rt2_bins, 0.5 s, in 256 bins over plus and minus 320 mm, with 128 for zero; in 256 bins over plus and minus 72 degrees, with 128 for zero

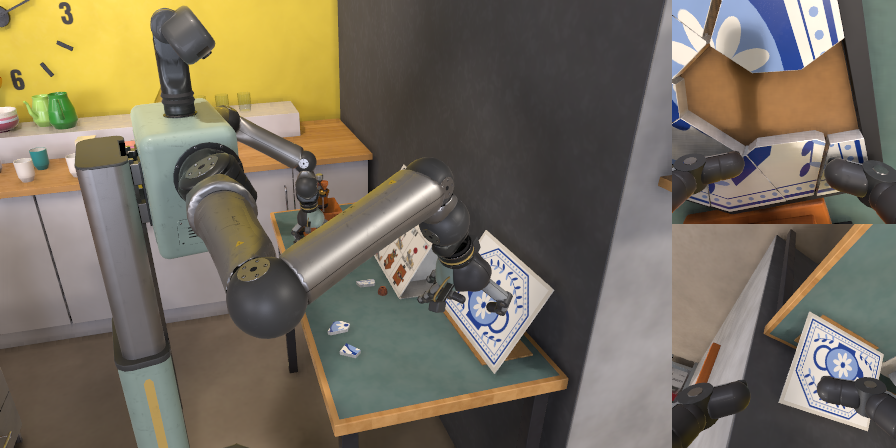R 466 -482 342, 45 14 -88, -47 88 -10, 41, tips 0 -30 130, 23 100 132, 0 28 131, -23 102 129. L 481 441 24, 10 12 -99, -86 51 -2, 49, tips 0 35 129, 23 -103 129, 0 -32 131, -23 -103 128. Base. Camera -64 -1133 903, 33 83 -44, 92 -38 -3

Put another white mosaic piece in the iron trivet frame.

0 128 128 128 128 128 128 173 128 128 128 128 128 128 128 128 128 128 128 128 126 117 139 129 132 102 223 128 122 126 128 131 130 128 137 124 128 131 130 128 128 128
